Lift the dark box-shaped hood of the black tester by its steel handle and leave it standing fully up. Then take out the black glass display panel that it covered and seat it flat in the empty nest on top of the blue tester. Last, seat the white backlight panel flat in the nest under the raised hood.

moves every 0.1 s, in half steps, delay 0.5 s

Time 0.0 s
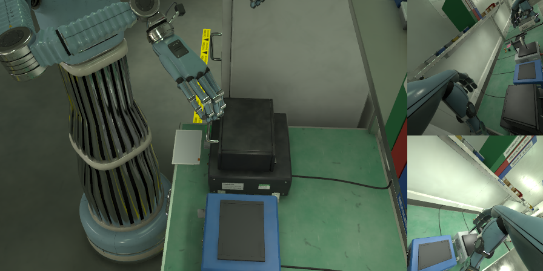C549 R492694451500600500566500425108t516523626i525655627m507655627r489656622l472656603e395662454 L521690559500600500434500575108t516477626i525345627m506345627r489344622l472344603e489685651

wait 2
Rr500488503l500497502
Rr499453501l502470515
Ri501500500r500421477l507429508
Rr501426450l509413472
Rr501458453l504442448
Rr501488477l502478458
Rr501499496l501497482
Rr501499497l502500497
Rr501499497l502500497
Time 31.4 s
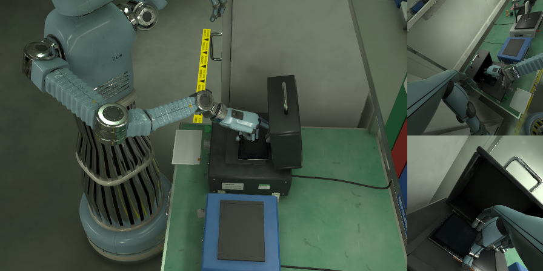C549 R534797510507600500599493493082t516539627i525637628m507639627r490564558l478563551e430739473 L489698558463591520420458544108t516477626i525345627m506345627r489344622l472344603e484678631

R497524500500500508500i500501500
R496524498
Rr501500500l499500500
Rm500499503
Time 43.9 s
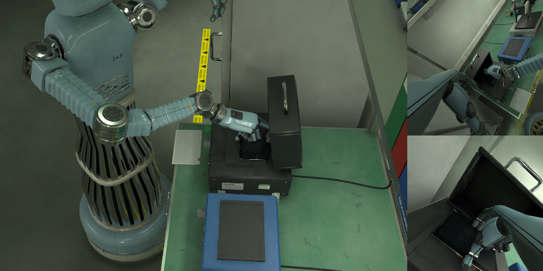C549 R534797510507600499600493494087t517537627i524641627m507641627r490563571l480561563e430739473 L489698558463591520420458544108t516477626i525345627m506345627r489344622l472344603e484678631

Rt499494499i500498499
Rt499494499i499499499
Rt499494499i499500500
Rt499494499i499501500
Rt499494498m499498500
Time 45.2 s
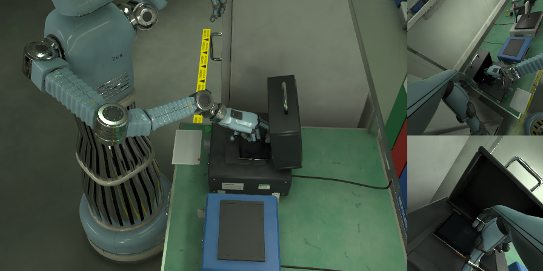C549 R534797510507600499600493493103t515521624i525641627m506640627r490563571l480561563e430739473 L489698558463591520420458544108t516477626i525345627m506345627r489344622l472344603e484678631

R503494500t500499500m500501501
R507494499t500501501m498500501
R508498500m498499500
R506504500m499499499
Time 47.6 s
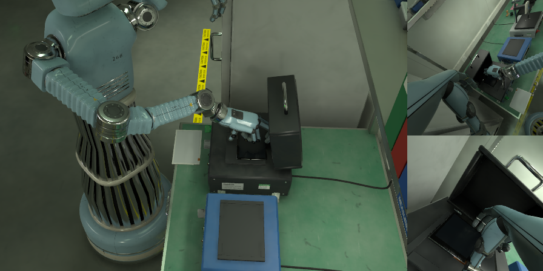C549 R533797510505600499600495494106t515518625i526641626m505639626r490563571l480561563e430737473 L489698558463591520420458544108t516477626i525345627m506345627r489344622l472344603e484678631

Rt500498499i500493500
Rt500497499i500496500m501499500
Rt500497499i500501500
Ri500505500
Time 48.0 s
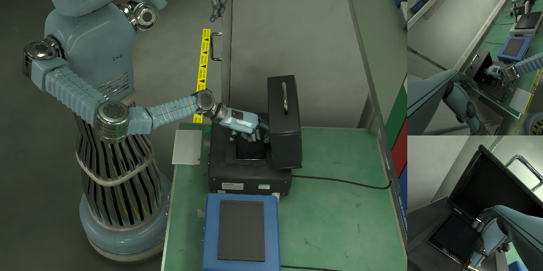C549 R533797510505600499600495494099t515519625i525635627m507634626r490563571l480561563e430737473 L489698558463591520420458544108t516477626i525345627m506345627r489344622l472344603e484678631

Rt500501500i500507499
Ri500507499
Rt500501500i500503500
Rt500498499i500499500
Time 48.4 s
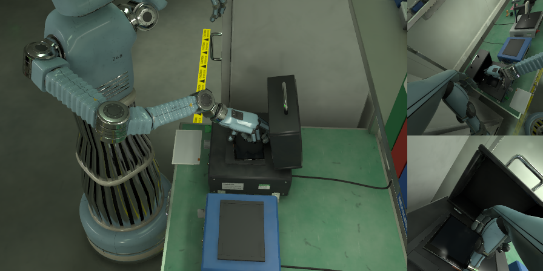C549 R533798510505600500600495494097t515517624i525629627m508633627r490563571l480561563e430737473 L489698558463591520420458544108t516477626i525345627m506345627r489344622l472344603e484678631

Rt500505501i501506501m498511501
R500494500t501509504i500514501m498523501
R500488500t501505502
R497488500i500511499
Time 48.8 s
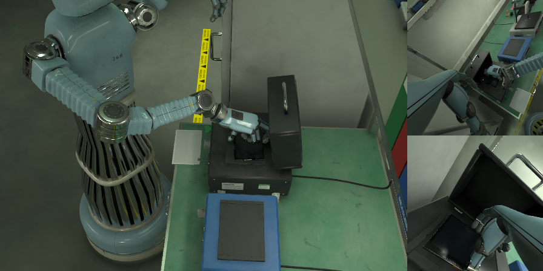C549 R533798510504600500600496494101t515517624i525637627m508632627r490563571l480561563e430737473 L489698558463591520421458544108t516477626i525345627m506345627r489344622l472344603e484678631

R494492500t501498499i500506499m500507498
R494492500500500497500m500507498
R493496501
R491498503t500501500i500501500m501500500
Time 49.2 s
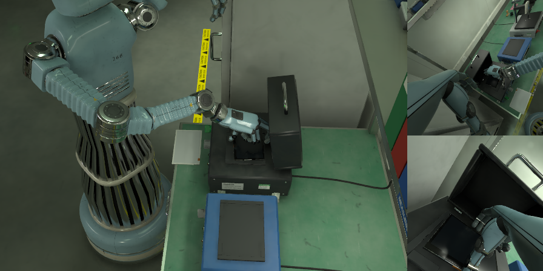C549 R533797510504600500600496494108t515523627i525647628m507648628r490563571l480561563e430736473 L489698558463591520420458544108t516477626i525345627m506345627r489344622l472344603e484678631

R492496500500500497500m500498500
R492496500
R492496500
hold
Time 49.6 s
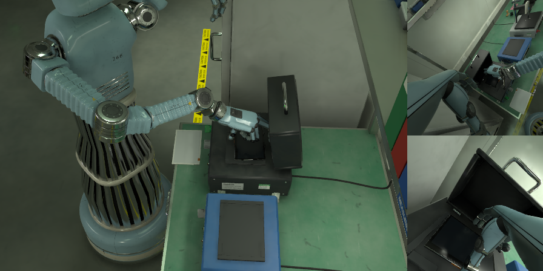C549 R532795510505600499600495493108t516522626i525654627m506656627r490563571l480561563e430736472 L489698558463591520421458544108t516477626i525345627m506345627r489344622l472344603e484678631

Rt500499500
hold
hold
Ri500496501m500492502
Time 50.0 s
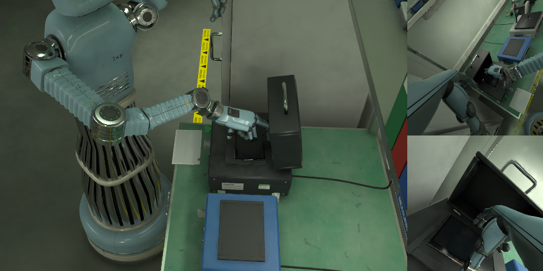C549 R531795510507600500600493493108t516523626i525655627m507656627r490563571l480561563e428736470 L489698558463591520421458544108t516477626i525345627m506345627r489344622l472344603e484678631

Ri500494502
Rm500492502
Ri500496501m500492501
Ri500497500
Rm500495500
Ri500498500m500497499
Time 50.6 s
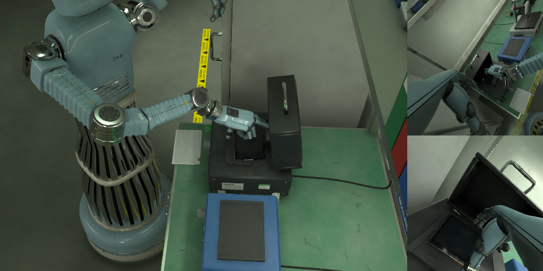C549 R530795510506600500600493493108t516522626i525653628m507651628r490563571l480561563e428736470 L489698558463591520420458544108t516477626i525345627m506345627r489344622l472344603e484678631

Ri500498500m500497499
Ri500498500m500497499
Ri500498500m500497499
Ri500498500
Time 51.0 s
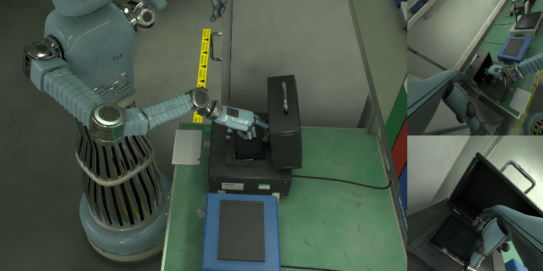C549 R530795510506600500600493493106t516522626i525648629m506643629r490563571l480561563e428736470 L489698558463591520420458544108t516477626i525345627m506345627r489344622l472344603e484678631

Ri500498500
R500500500i500498500
R506502500t500499500i500498500
R511504497t500497499i500498500
R511508497t500496499i500498500
R509510497500500503500
R504510499t500498499i500498499
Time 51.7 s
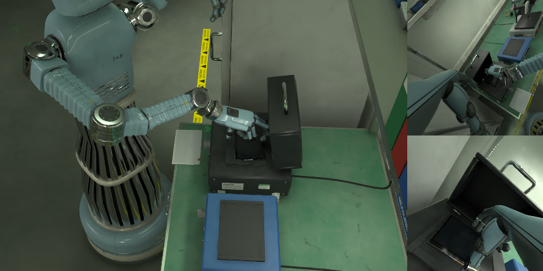C549 R530795510506600500600493493102t516522626i525644629m506637627r490563571l480561563e428736470 L489698558463591520420458544108t516477626i525345627m506345627r489344622l472344603e484678631

R501508501
R500506500i500498499
Rt500499500i500497500
Ri500497500
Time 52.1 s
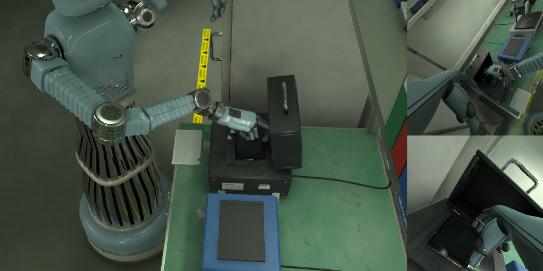C549 R532796510506600500600494494103t516520626i525642629m506637627r490563571l480561563e429737471 L489698558463591520420458544108t516477626i525345627m506345627r489344622l472344603e484678631

hold
Rt500499499i500494500m500493500
Ri501492501m501493500
Ri501492501m501493500
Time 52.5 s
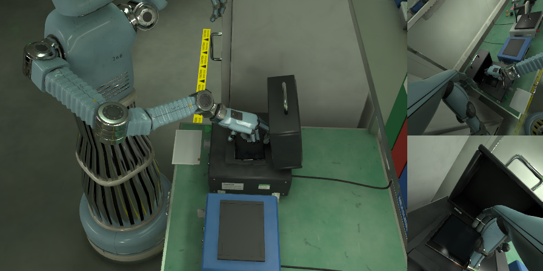C549 R533798510505600500600495494104t516518625i525639628m506637627r490563571l480561563e430738473 L489698558463591520420458544108t516477626i525345627m506345627r489344622l472344603e484678631

Rt500498499i500493500m501493499
Rt499497499i500493501m500493500
Rt499496498i500493500m499493499
Rt500498499i500493500m498493499
Rt500500501i499493500m499494500
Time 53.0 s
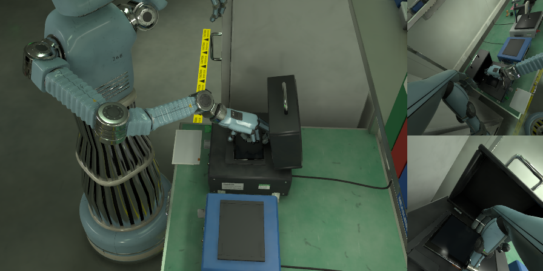C549 R533798510505600500600495494096t516518625i526631628m507631627r490563571l480561563e430738473 L489698558463591520420458544108t516477626i525345627m506345627r489344622l472344603e484678631

Rt500501500i499493499m500495501
Ri498493499m501498501
Rt500498499i498493499
Rt500499500i499495499
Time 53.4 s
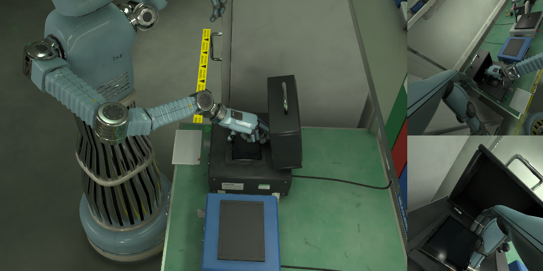C549 R533798510505600500600495494092t515514623i526623629m507623626r490563571l480561563e430738473 L489698558463591520420458544108t516477626i525345627m506345627r489344622l472344603e484678631

Rt500499500i500497499m500501501
R497500500t500499500i501498499
R497492500i500499500m500501500
R497486500i500501500l500501500
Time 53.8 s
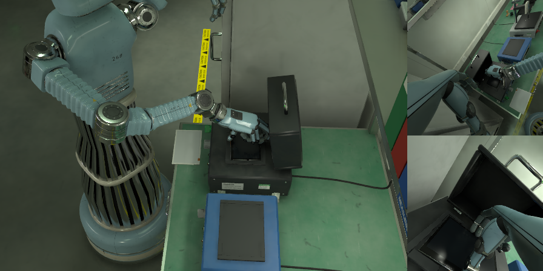C549 R533797510505600500600495493086t515515623i525618628m506617627r490563571l480561563e430737473 L489698558463591520420458544108t516477626i525345627m506345627r489344622l472344603e484678631

R497488500t500497498i499505501m500504500l500500501
R496494501t500496499i500526500m500525500l501500500
R494498500t500501501i501526500m500526500l501500500
R493500498500500503500t500507502
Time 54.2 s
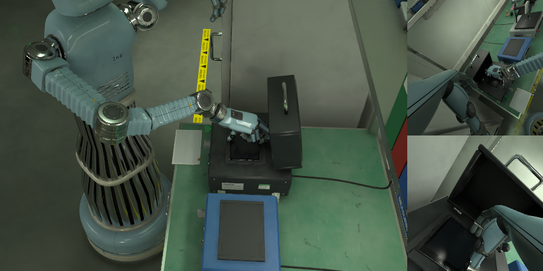C549 R533797510505600500600495493086t515514623i524617627m507617627r490563571l480561563e430737473 L489698558463591520420458544108t516477626i525345627m506345627r489344622l472344603e484678631

R492500500t500507500
R493500501t500510502
R494500500t500509503i501501500
R494500500t500507500
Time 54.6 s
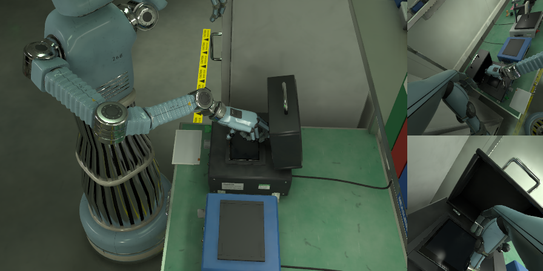C549 R532795510505600500600495494098t516518625i524633629m507633628r491563571l479561563e429736471 L489698558463591520421458544108t516477626i525345627m506345627r489344622l472344603e484678631

R492500500t500504498
R492498500
R494498500
R494500500
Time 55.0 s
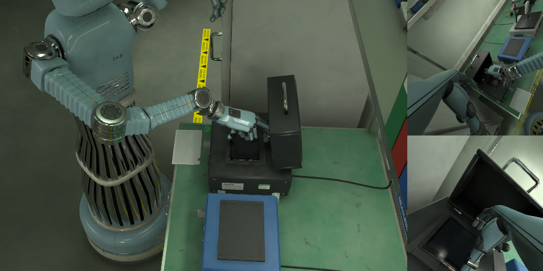C549 R531796510504600499600496493099t516528628i525644628m507645627r491563571l480561563e429736471 L489698558463591520420458544108t516477626i525345627m506345627r489344622l472344603e484678631

R493500501500500503500
R493500501
R494500500
R494500500
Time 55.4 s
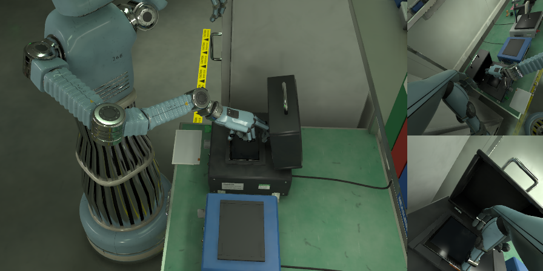C549 R529796510504600500600496493096t516531628i526644628m507645627r491563571l480561563e428736470 L489698558463591520420458544108t516477626i525345627m506345627r489344622l472344603e484678631

hold
R497498500
hold
hold
